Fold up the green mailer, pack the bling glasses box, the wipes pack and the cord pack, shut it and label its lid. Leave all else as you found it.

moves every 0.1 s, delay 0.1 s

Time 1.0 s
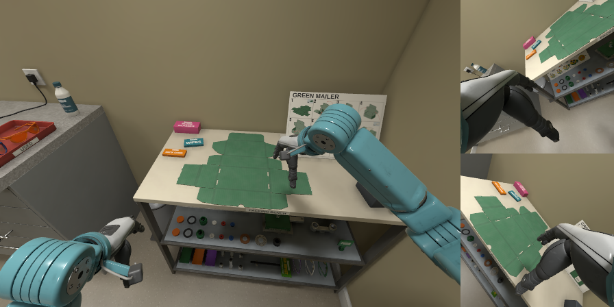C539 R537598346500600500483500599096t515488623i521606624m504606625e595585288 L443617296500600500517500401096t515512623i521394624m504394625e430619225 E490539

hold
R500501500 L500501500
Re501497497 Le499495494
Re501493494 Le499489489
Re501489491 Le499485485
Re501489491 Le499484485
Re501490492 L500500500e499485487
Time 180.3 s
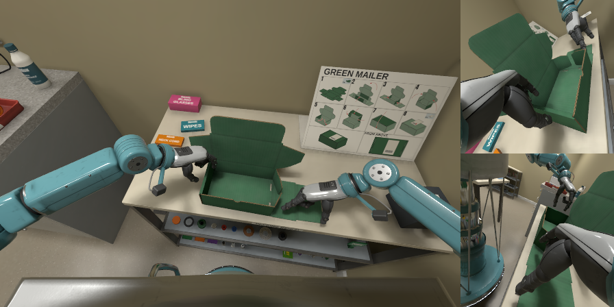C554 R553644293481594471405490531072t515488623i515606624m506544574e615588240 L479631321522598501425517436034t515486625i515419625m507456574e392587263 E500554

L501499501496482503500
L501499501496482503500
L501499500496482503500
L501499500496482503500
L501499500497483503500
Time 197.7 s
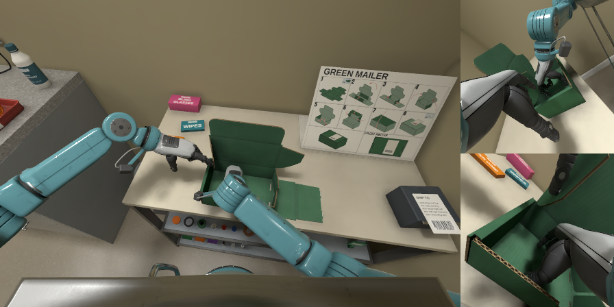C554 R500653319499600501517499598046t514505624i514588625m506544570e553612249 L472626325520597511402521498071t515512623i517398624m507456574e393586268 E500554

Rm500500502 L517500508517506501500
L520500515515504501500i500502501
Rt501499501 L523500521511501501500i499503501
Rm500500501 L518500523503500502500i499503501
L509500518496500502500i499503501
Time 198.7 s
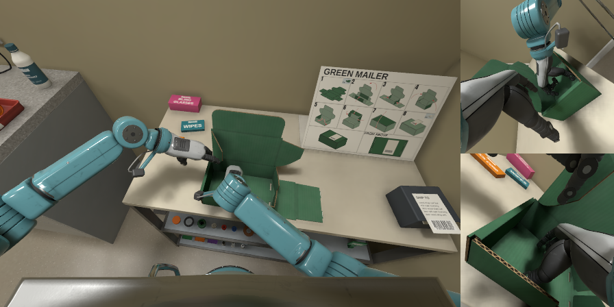C554 R500653319499600500517500598046t514506625i514589625m506544573e553611249 L475626326520596520402520504067t515512623i515406626m507456574e395587268 E500554

L482501496481494499500
L482501499481494498500i500492498
L481501502482494497500i500490498
L482501504482494497500i500491498
R502510496 L484502503483493497500t500493502i500505501
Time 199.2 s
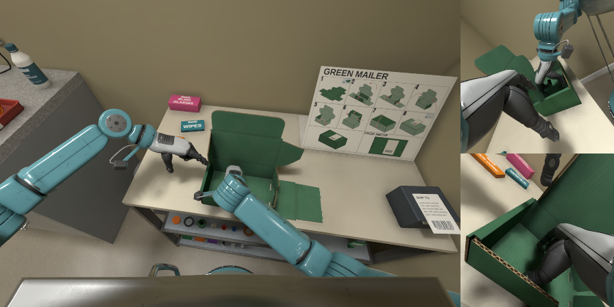C554 R500653319499600500517500598046t514505624i514588625m506544573e553611249 L465626324524597490404522486072t515512623i515396624m507456574e393585269 E500554

R502495496500500498500 L488503492488491499500t500487501i500514501
R501476495502500498500t501501500i501498500 L492503478495489502500t500485501i500512501e478494477
R499456492504500499500t501511500i501488500m500500499 L495502469499486504500t500489500i500511500
R501450487504500499500t501522498i501478498m500500497 L498502468501483505500t500489500i500504500
R510460482502499499500t500496499i500502496m500500502e509502496 L506503472501482506500t500495500i500504500
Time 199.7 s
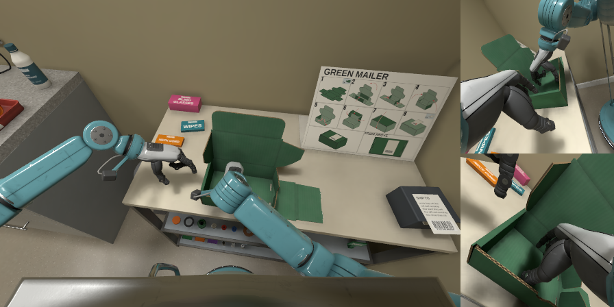C554 R500639315501600504517496598031t516515624i516577625m506544572e553612247 L461628313523596486409517462046t515495625i515413626m507456574e383582257 E500554

R521472479501497500500t499493494i499505488 L514502477500482506500t500496500i500504500
R527486484500491500500t500496486i500503484m500500503 L522500483500482506500t500501500i501500500
R527495491500484500500t500505484i500499491 L527499489500482506500t500490500i501509500m500500499
R526499495500481500500t500502491i501498494 L530500494501481506500t500499500i500502500m499500500
R525500496500481500500t500501497i500500499 L530501496501481506500t500492499i500508499m500500499
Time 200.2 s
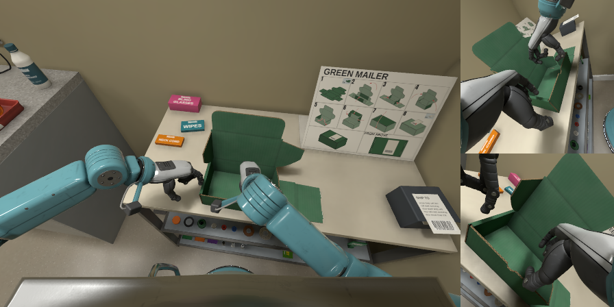C554 R513631308500600506497494600031t516515609i516579610m506543574e570612243 L472628305516599493425508435035t515487625i516419626m506456574e386587253 E500554

R525499495500481500500t500507500i501493498m500500498 L529500496501481506500t499502500i499498500m500500501
R526499495500480500500t500502498i500499499m500500499 L528500496501481506500t500502500
R526500494500480501500t500504499i500497499e551481497 L529500499501481506500
R526500494500481501500t500498498i499503499m500500501e550476497 L529500504501482507500
R526500494500481500500i500502500e548473497 L526501511501482507500t500501500
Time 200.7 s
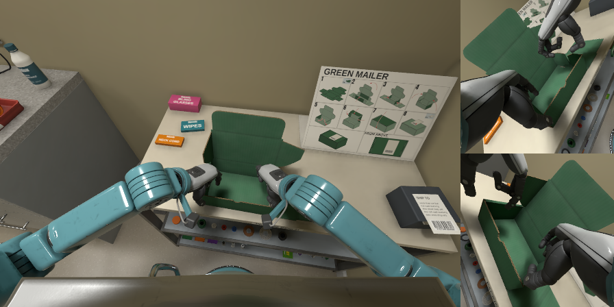C554 R526630305497600506462494592026t516518608i516575608m506543574e595604241 L487628304506600498451502413037t515489625i515418626m506456575e408602256 E500554

R526500495500481500500 L524501518501483506500
R526501496500481500500 L527502529501489504500
R526501498500481501500 L530502535
R526502499500481501500 L521502525
R526503500500481501500 L509501511
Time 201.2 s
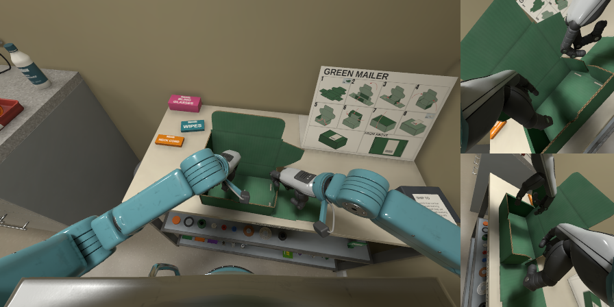C554 R540631303495600505433493574029t516517607i516577608m506544574e617586240 L500629317500600500466500406038t515489625i515418626m506456575e429604265 E500554

R526503500500481501500
R527503501500481500500
R528503501500480500500
R527503501500480501500
R527503501500481501500
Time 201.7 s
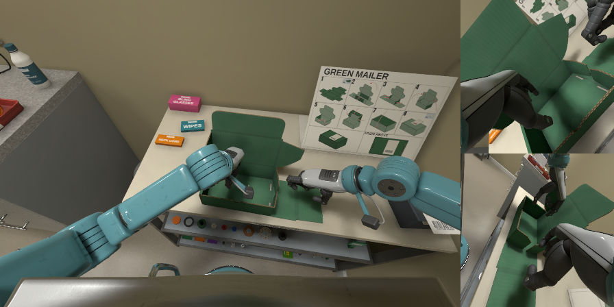C554 R554632304493600504411492546029t516517607i516577608m506544574e627569242 L501629318500600500465500406038t515489625i515418626m506456575e429604266 E500554

R528505501500482500500
R530512502500486500500
R530522504500491501500
R523537504
R513545504
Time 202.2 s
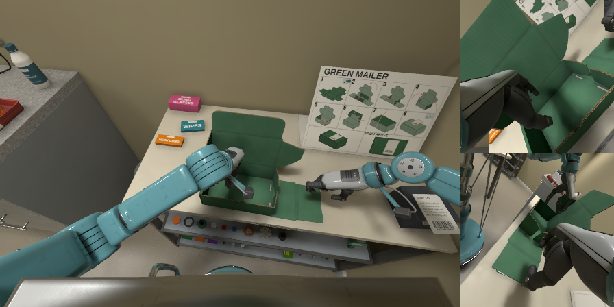C554 R569642306491600502404491526029t516517607i516577608m506544574e627569242 L501629318500600500465500406038t515489625i515418626m506456575e429604266 E500554

R505532502
hold
R501501500
R500500500
R500503501 L500504500
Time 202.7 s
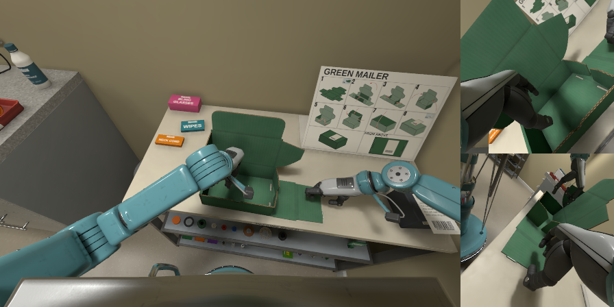C554 R570650306492600502404491526029t516517607i516577608m506544574e624574243 L501629318500600500465500406038t515489625i515418626m506456575e429604266 E500554

R501515501 L502523500
R502527501500499500500 L503544500
R501524500 L502554500500499500500
R500512501 L500553500
R500504501 L500540500
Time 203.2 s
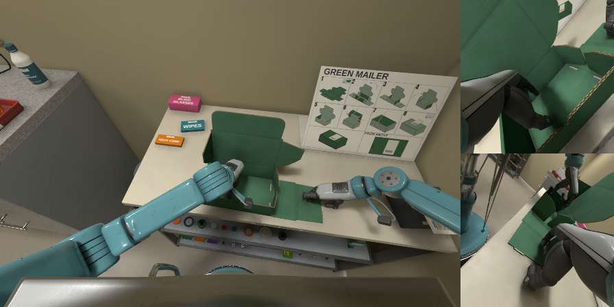C554 R571658307492600502404491525029t516517607i516577608m506544574e621579244 L502650318500600500466500406038t515489625i515418626m506456575e429607259 E500554

L501525500
R497504501 L501511500e499500500
R493504501 L499511499
R490504502 Lt502497500i501498500
R491503502
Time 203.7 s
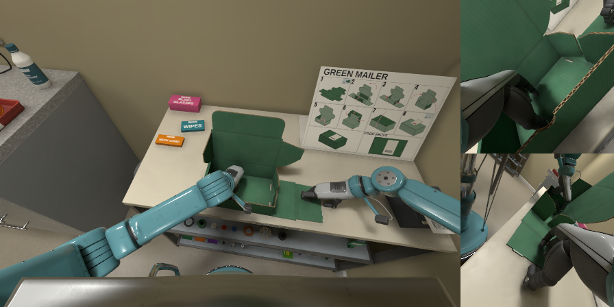C554 R569658308492600502404492526029t516517607i516577608m506544574e620580245 L502654319501600500466501406040t514492624i514419625m506456575e430607260 E500554

R494498501 Lt502496500
R497492500 Lt502495501i501497500
R498487501 L498511498t503494501i502497500
R497485501 Li502496500
R496485501 Lt503493500
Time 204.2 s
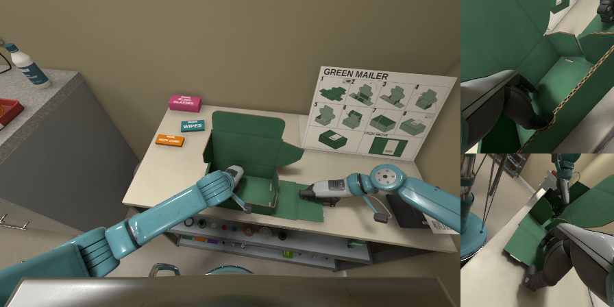C554 R567654307492600502404492525030t516516607i516577608m506544574e621578245 L502653319500600500466500406040t514492624i515417625m506456575e430607260 E500554

R495486502500500500500
R492484503
R488483503 Lt504493501
R482482504t501502499 Lt504492501
R478483505t500503499
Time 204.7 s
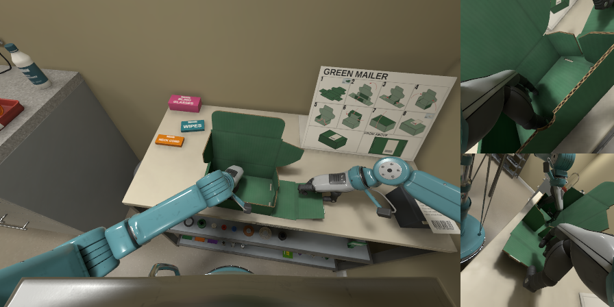C554 R563645308492600502404492525031t516515607i516577608m506544574e623575246 L502653319500600500466500406040t514491624i516416625m506456575e429607260 E500554

R475486505 Lt503495500i500501501
R473491505t500503499 Lt502492499i500508500m500500498
R471496505t500503499 Lt502485499i501516499m500500497
R471501505 Lt503479498i502521497m500500497
R472506505 Lt502480498i501516498m500500497
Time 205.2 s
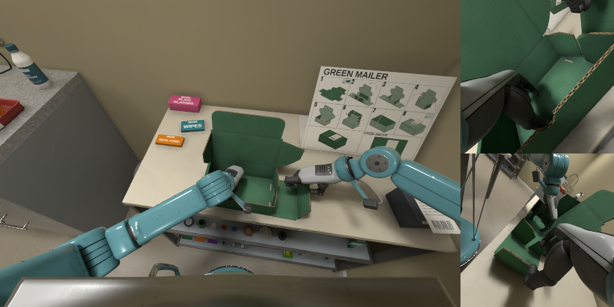C554 R550639311493600503404492526026t516519606i516577608m506544574e620578251 L502654319501600500466500406032t514488624i516428624m506456572e430607260 E500554

R476509505 Lt502487499i500502500m500500497
R495505502t500498501e498501503 Lt501505501i498483502m500500503
R516500498t500497501 Lt501508501i498482502
R529497496501500502500t500496501 Lt501509501i498481501
R532497495501500503500t500496501 Lt502509501i499484501
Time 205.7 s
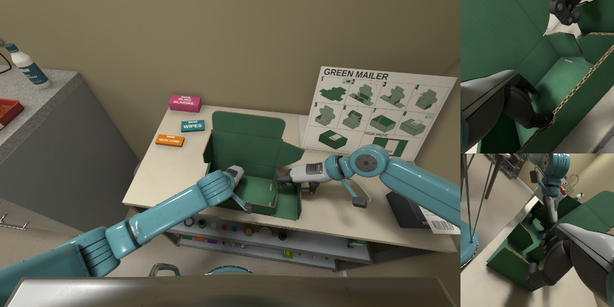C554 R550639311492600503404491525027t516518606i516577608m506544574e620577251 L503654319501600500466500406031t514485624i515423625m506456574e430607260 E500554

R532500495501500504500t500497501 Lt502509501i500486500
R532503495501500504500t500499500 Lt502509501i500492500
R531509495501500504500 Lt502509501i500499500
R527515496501500504500t500501500 Li500506500
R513521498501500505500 Lt501510500i500507500
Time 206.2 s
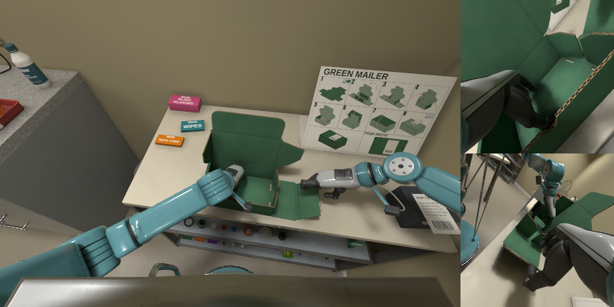C554 R566642308484599505405484525029t516516607i516577608m506544574e625572243 L502653319501600500466500406038t515487625i515412625m506456574e430607260 E500554

R498524501501500504500
R484514503 Li500502500
R477502504t500504500i500497500 Lt502510500i501502500
R482497503t501509499i501492500 Lt502511500
R492498501500499499500t501509500i501493500 Li501503500
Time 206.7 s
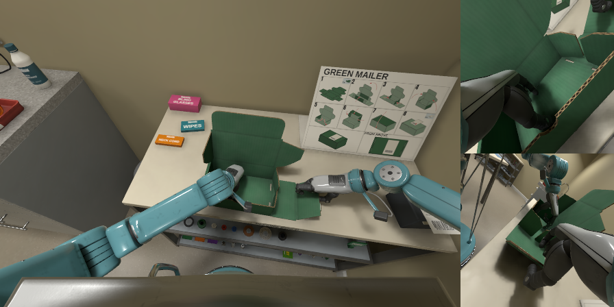C554 R560647309481598506405480525024t516520607i516574608m506544574e622578244 L502653319501600500466500406037t515488624i515416625m506456574e430607260 E500554

R498499500499498499500t500504498i500496498m500500499 Li500503500
R498499500499498499500t500508497i501493496m500500497
R497499500500498498500t501514494i502487493 Lt502511500
R497498500t501514495i502488494m500500497 Li500502501
R499499500500499499500t502513496i502488496m500500497 Lt502512500
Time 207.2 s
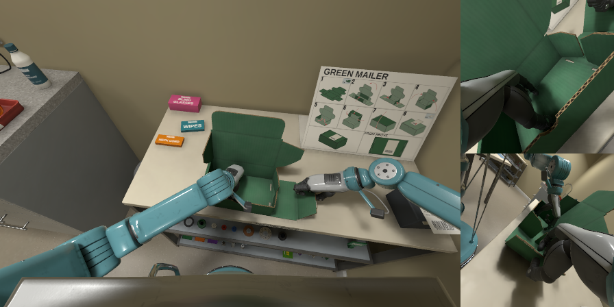C554 R558646308483598505404483522002t517535602i519559601m506544571e621578245 L502653319501600500466500406037t515488624i515418625m506456574e430607260 E500554

R500500500t502512496i501492499m500500497
Rt502510497i500495501m500500497 Lt501509500i500501500
Rt500491504i498506508m500499504
Rt501496501i499504505m500498504 Lt500503500
Rt501505498i500497500m500498501 Lt500501500
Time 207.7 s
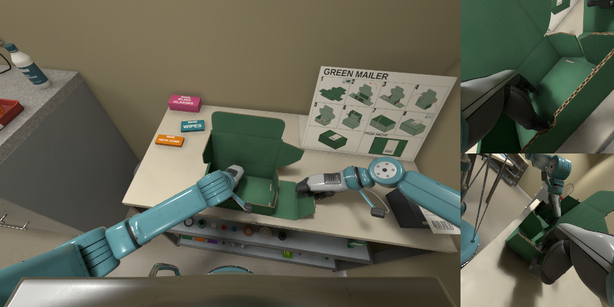C554 R558646308484599504404483521003t518532605i519557606m506544573e621578246 L503654319501600501466501406046t516497624i515417626m506456574e430607260 E500554

Rt502517492i503486492m500500497 Lt500498500
Rt502517491i503486491m500500497 Lt499497500
Rt502517491i502488493m500500497 Lt499495500
R499499501499500499500t502517491m500500497 Lt500494500
R495489501498500496500 Lt500493501i501503500
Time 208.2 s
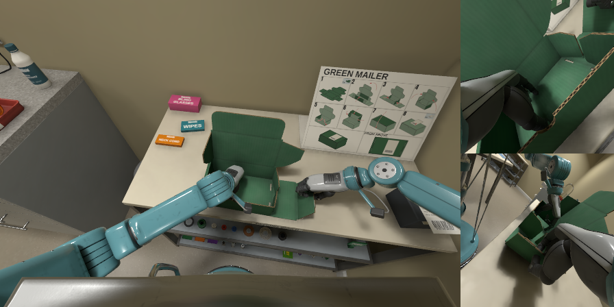C554 R558646309484599504404483521000t518537605i520552605m506545570e621578246 L503654319501600501466501406046t516496624i515416625m506456574e430607260 E500554

R491479502498500492500i502487492m500500497 Lt500491501i501504500
R487476503497500489500 Lt500490500
R484477503497501487500 Lt499489500i501505500
R481479504497501486500t502517489m500500497 Lt499488500
R478480504497501486500 Lt499487500i501506500
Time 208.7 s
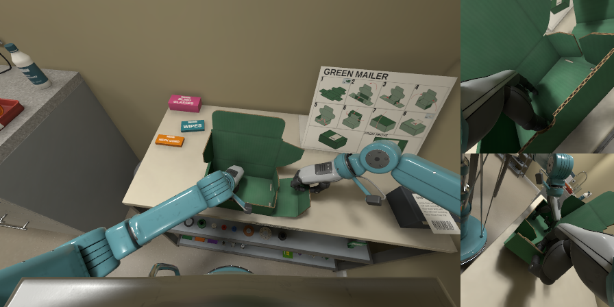C554 R552635309504600500402504521000t518537605i520551606m506546569e620576254 L502654319501600500466501406045t515496624i515415625m506456574e430607260 E500554

R476483505497501487500 Lt499486500
R475486505497501488500 Lt499485499i501507500
R473490506497500490500m500500497 Lt500483499
R472493506497500491500 L497511499t500484499i501507500
R471496506497501491500
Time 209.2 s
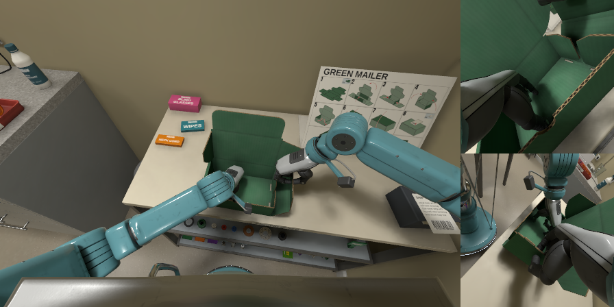C554 R540628312525597495406526521000t518536605i520550606m506548568e608580270 L502654319501600500466501406038t515489624i515416625m506456574e430607260 E500554

R470500506498501491500 Li502507500
R470504506498500491500
R474506505498500493500
R494505501499500501500e497500503 Lt501495501
R516501498501501510500m500499499 Lt500497501
